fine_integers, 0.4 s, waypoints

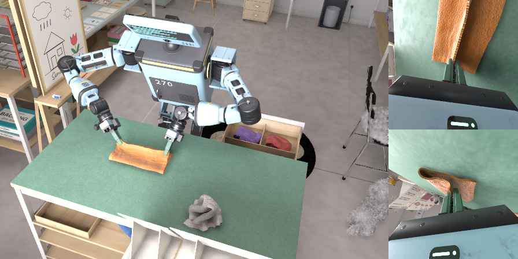R 457 -155 840, 38 68 -63, -87 3 -49, 3. L 467 89 851, 50 -23 -84, -86 2 -51, 3. Base. Camera 1664 538 2019, -75 -20 -63, -28 96 4
45712,-15507,83970,-17325,14441,2055,298,46693,8893,85094,-19067,20752,-7718,290,0,0,0

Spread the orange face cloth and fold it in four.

44588,-15366,83204,-17887,15493,773,17,45674,9014,84157,-19055,20774,-7736,48,-71,1,-2
